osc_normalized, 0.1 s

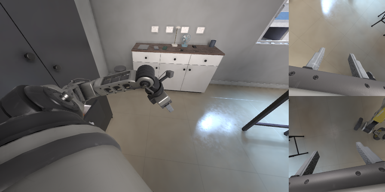R 371 -286 265, -29 -23 -93, -62 78 0, 97. L 414 214 270, 48 -22 -85, -42 -91 0, 62. Base. Head 44 42. Camera 100 58 624, 53 52 -67, 70 -72 0

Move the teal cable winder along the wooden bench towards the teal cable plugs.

[0.000, 0.000, 0.000, 0.001, 0.000, -0.007, -0.76, 0.000, 0.000, 0.000, 0.000, 0.000, 0.000, -0.13, -0.029, -0.003, -0.100, 0.000, 0.000]
